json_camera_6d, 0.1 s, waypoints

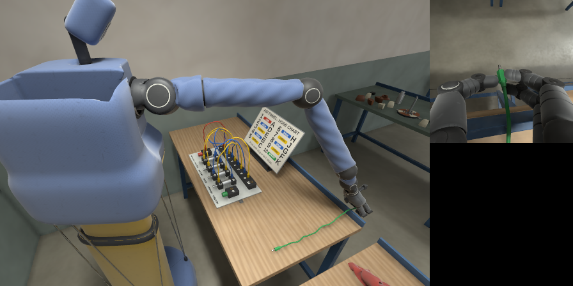R 788 362 1178, 54 65 53, 26 47 -84, 7, tips 0 -16 159, 15 14 161, -15 12 160. Base. Camera 1847, -2 -82 -57
{"arm": {"position": [0.788, 0.362, 1.178], "rotation": [0.800, -0.594, -0.084, 0.261, 0.471, -0.843], "gripper": 0.007, "thumb": [0.000, -0.016, 0.159], "index": [0.015, 0.014, 0.161], "middle": [-0.015, 0.012, 0.160]}, "base": [0.000, 0.000, 0.000]}

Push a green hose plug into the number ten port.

{"arm": {"position": [0.789, 0.362, 1.178], "rotation": [0.800, -0.594, -0.084, 0.261, 0.471, -0.843], "gripper": 0.000, "thumb": [0.000, -0.003, 0.149], "index": [0.015, 0.000, 0.153], "middle": [-0.015, 0.001, 0.153]}, "base": [0.000, 0.000, 0.000]}
